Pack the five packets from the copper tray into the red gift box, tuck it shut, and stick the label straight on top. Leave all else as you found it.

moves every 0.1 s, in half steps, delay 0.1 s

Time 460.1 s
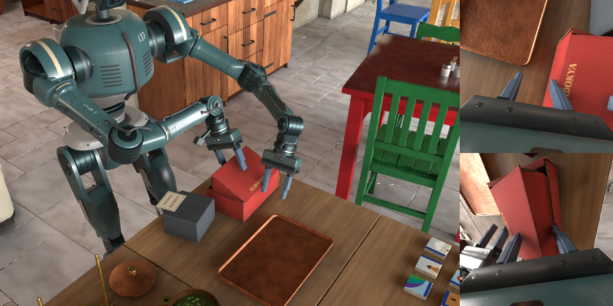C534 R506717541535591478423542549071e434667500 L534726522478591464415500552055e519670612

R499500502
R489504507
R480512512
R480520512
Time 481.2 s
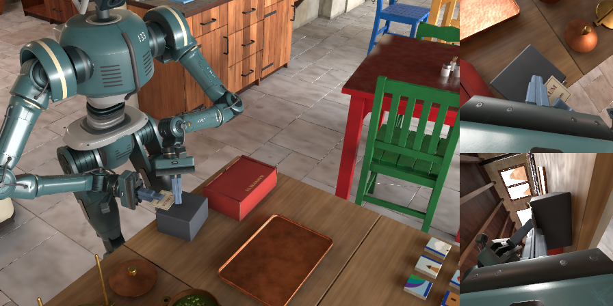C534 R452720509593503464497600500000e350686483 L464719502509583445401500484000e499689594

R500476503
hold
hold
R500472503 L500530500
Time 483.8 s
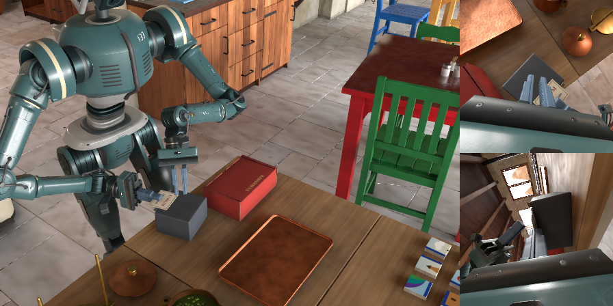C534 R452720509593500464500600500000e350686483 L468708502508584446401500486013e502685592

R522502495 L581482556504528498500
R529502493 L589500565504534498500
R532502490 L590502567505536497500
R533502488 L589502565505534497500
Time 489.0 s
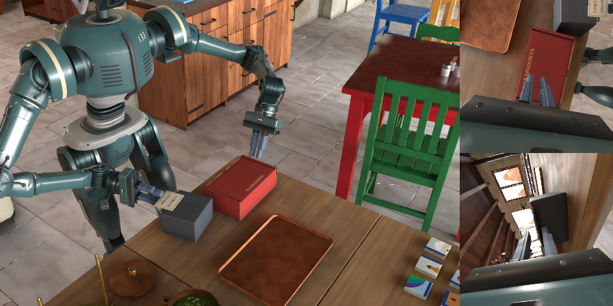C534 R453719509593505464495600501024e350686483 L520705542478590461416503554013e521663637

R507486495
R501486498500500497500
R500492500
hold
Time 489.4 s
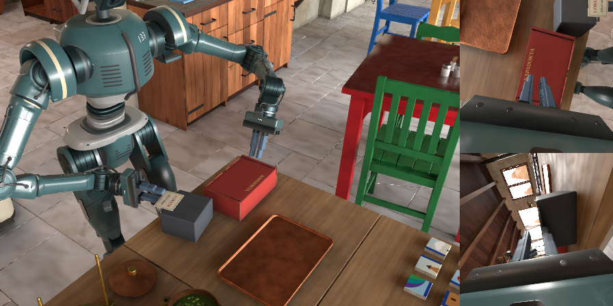C534 R454717508594500465500600500024e350686483 L520705542478590461416503554013e521663637

hold
R500500500
hold
hold
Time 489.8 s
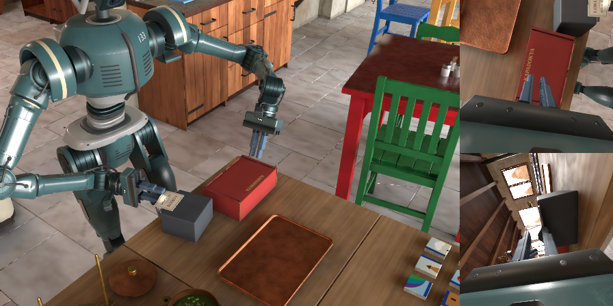C534 R454716508594500465500600500024e350686483 L520705542478590461416503554013e521663637

hold
hold
R500502500502500510489
R501506498508500519500
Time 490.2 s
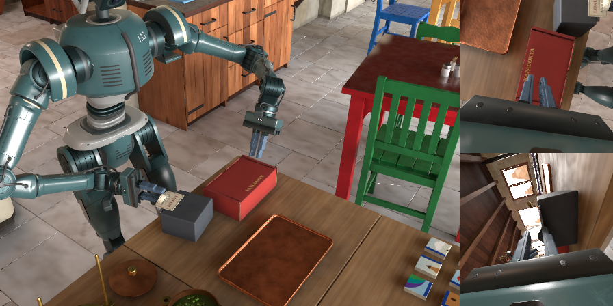C534 R454716508594501465499600500024e350686483 L520705542478590461416503554013e521663637

R501508498511500527500
R500510500513500531500
R502510501513500534500e510484482
R502508501513500531500
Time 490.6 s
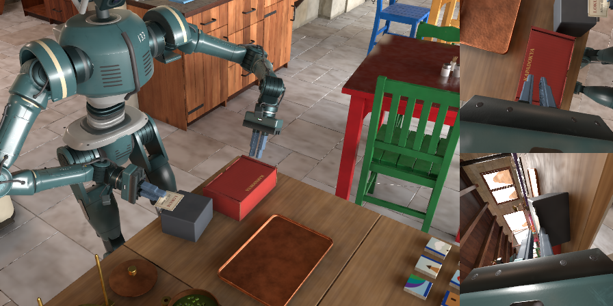C534 R455718508591522465479597508013e349684481 L520705542478590461416503554013e521663637

R500508500513500529500
R499506502509500523500
R499504502506500515500
R500502500
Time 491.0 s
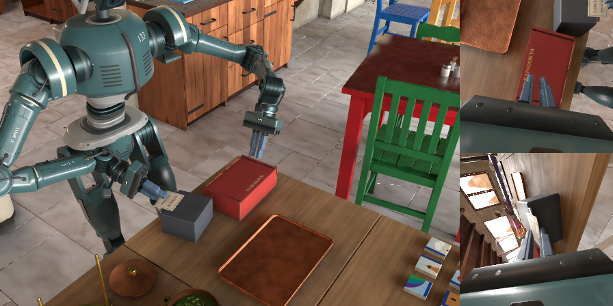C534 R455719508585542468461591515013e352681478 L520705542478590461416503554013e521663637

hold
R500500500500500500487
hold
R500500500
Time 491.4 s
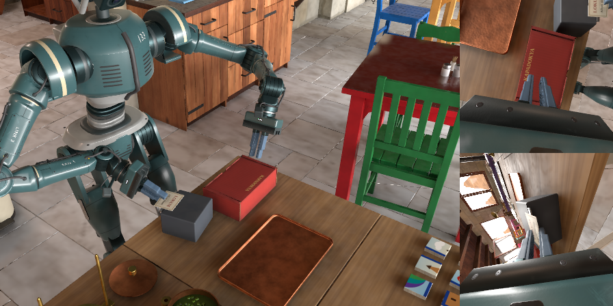C534 R455720508584543468460590515007e352681478 L520705542478590461416503554013e521663637

hold
hold
hold
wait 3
R500500500504500511500
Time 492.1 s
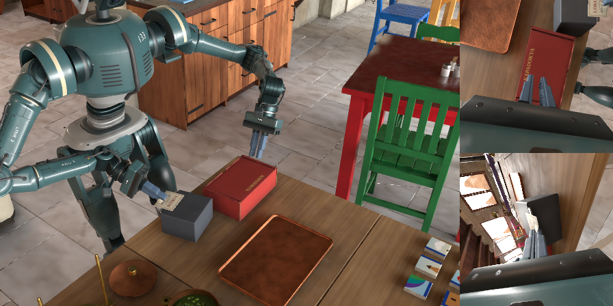C534 R455719508584543468460590515000e353681478 L520705542478590461416503554013e521663637

R501498498509500523500
R501498498512500533500
R501496498515500536500
R501496498514500537500
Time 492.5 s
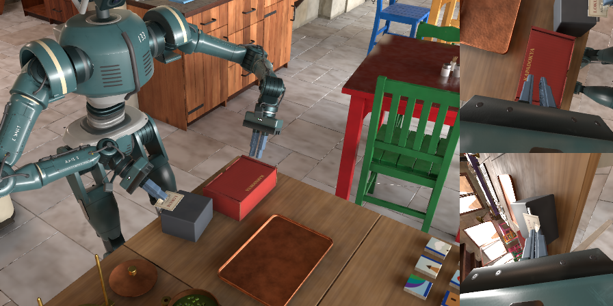C534 R455719508573562472442578522000e358678474 L520705542478590461416503554013e521663637

R501496498513500534500
R501494498513500534500
R501494498513500534500
R501492498512500536500
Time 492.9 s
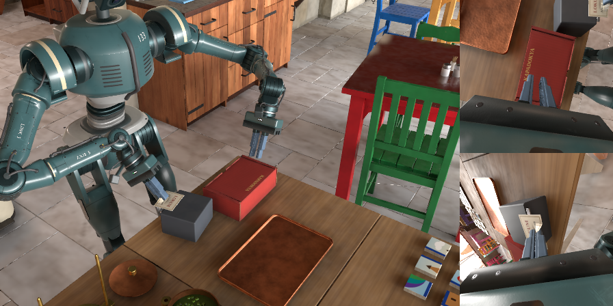C534 R455719508557580479426560529000e365676471 L520705542478590461416503554013e521663637

R500490500513500534500
R500490500511500530500
R500490500508500525500e540484492
R502490501503500513500
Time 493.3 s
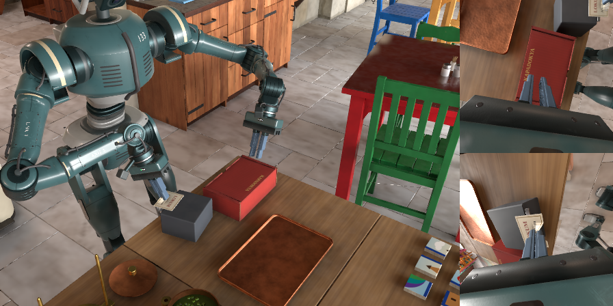C534 R455719508535593487413537533000e375673469 L520705542478590461416503554013e521663637

R502492501500500503500
hold
hold
hold
R500496500495500488500
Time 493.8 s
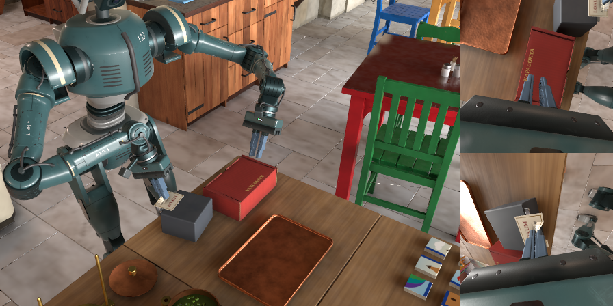C534 R455718508531594489412533534000e379672468 L520705542478590461416503554013e521663637

R500498500489500475500
R503502500485500467500
R503502500485500464500
R503504500486500463500
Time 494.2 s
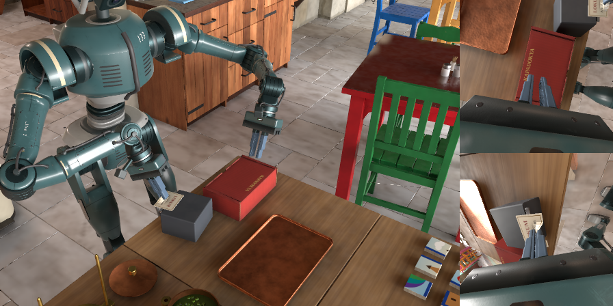C534 R455718508546587482419550531000e371674470 L520705542478590461416503554013e521663637

R504504498486500463500
R504506498486500463500
R505506497486500463500
R505506497486500463500
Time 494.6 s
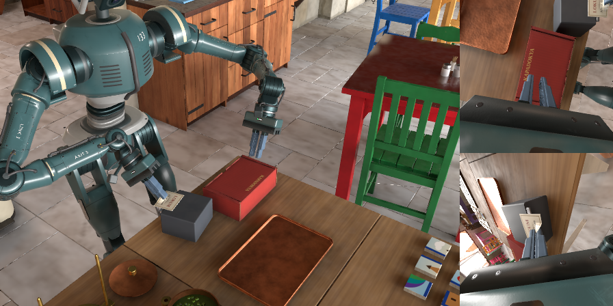C534 R454719508565572475433569526000e363677472 L520705542479590461416504554013e521663637

R505508497485500462500
R507508495485500462500
R505506494485500464500
R505506494487500466500
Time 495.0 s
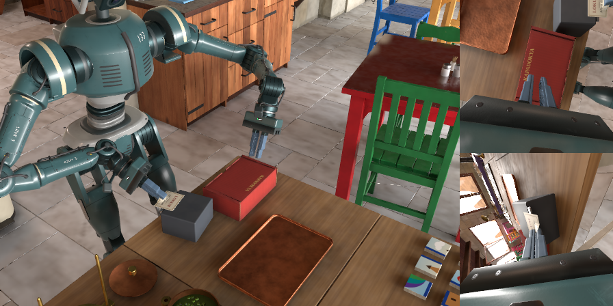C534 R454719508581549469454587518000e354680477 L520705542478590461416503554013e521663637

R504506495487500466500e486514517
R504506495487500469500
R504504495489500475520
R503504497494500485500
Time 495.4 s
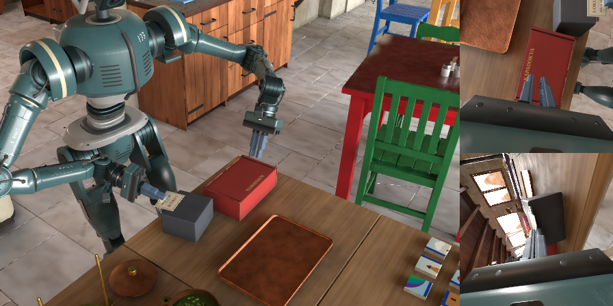C534 R454719508591525465477597509000e350683481 L520705542478590461416503554013e521663637

hold
hold
R497502497500500500500
R492502494496500492500
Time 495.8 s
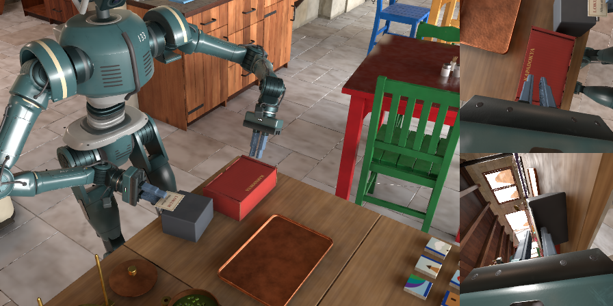C534 R455720508592517465484599506020e350684482 L520705542478590461416503554013e521663637

R489502485494500485500
R490502481493500484500
R492502478494500485500
R498502477495500488500
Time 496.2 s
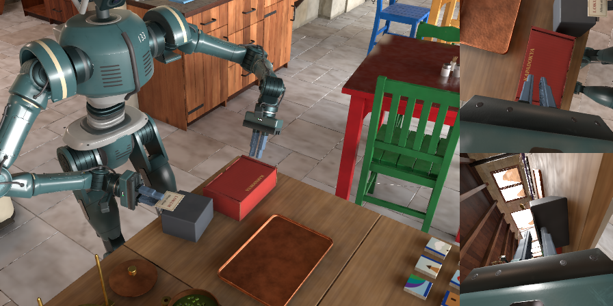C534 R453720505593507465494600502020e348684482 L520705542478590461416503554013e521663637

R502500478496500492500
R504496483
R503492490500500497500
R501490496
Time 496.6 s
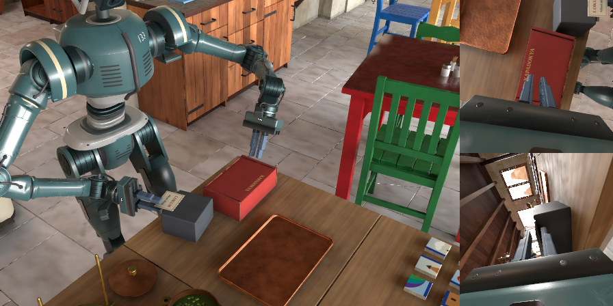C534 R453720501594501465499600500020e348683482 L520705542478590461416503554013e521663637

R498488499
R500488500
R500490500
R500494500
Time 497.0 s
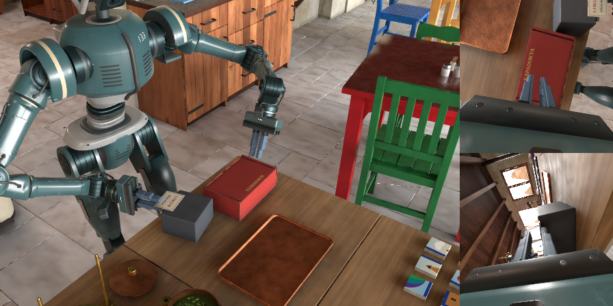C534 R453717501594501465499600500020e348682481 L520705542478590461416503554013e521663637

R500496500
hold
hold
hold
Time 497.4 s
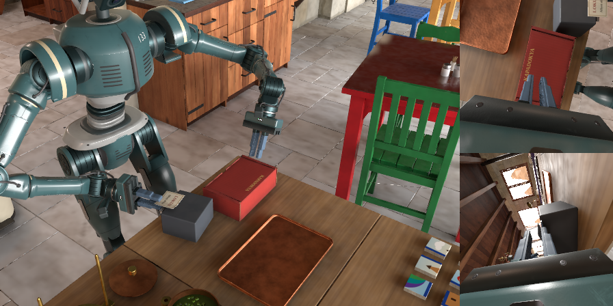C534 R453717501594501465499600500020e347682481 L520705542478590461416503554013e521663637

R500502500489500504493
R499504502479500506500
R496508502473500511500
R496510502470500511500
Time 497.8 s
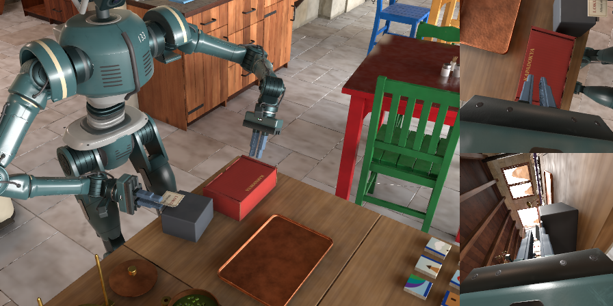C534 R453717501594500465497600493013e347682481 L520705542478590461416503554013e521663637

R496510502470500511500
R497506503477500509500
R499502502486500507500
hold
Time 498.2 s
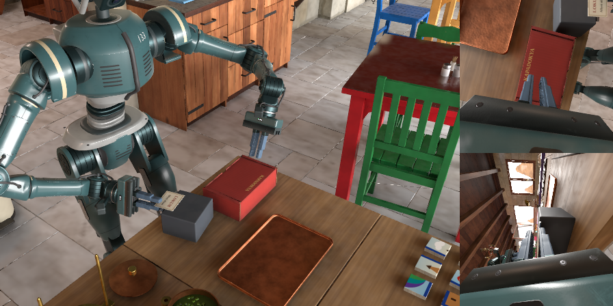C534 R452719501593500465489595472013e347683482 L520705542478590461416503554013e521663637

hold
R500500500500500500487
hold
hold
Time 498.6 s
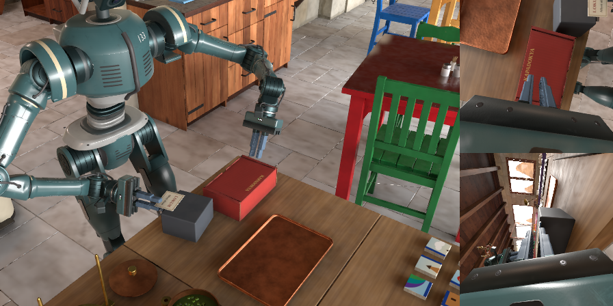C534 R452719501593501465488595471013e347683482 L520705542478590461416503554013e521663637

hold
hold
hold
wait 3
R500500500492500504500e507498495
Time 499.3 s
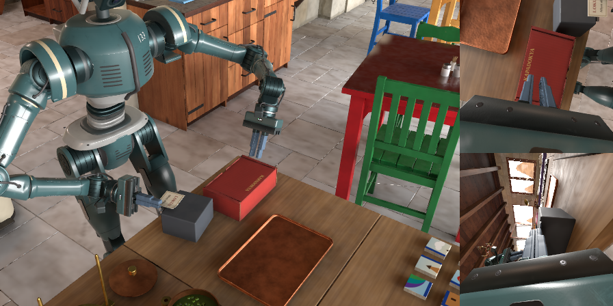C534 R452718501594500465489595471000e347683482 L520705542478590461416503554013e521663637

R502498501481500508500
R500496503473502511500
R500496503469502513500
R500494503466500513500
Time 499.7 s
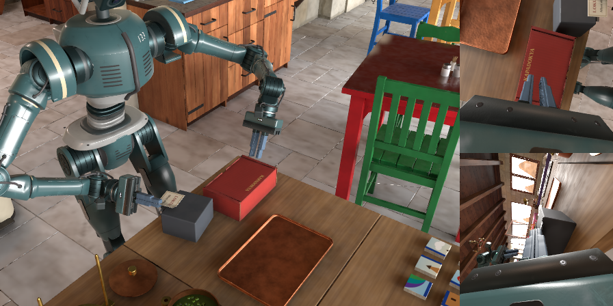C534 R452718502593500464483589458000e348683481 L520705542478590461416503554013e521663637

R500494503466500513500
R499492504467500512500
R499492504469500513500
R497494503473500511500
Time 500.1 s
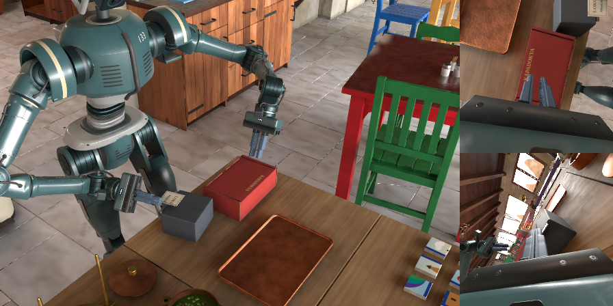C534 R453716502593500464475573436000e348682481 L520705542478590461416503554013e521663637

R497494503477500509500
R497496503486500504500
hold
hold
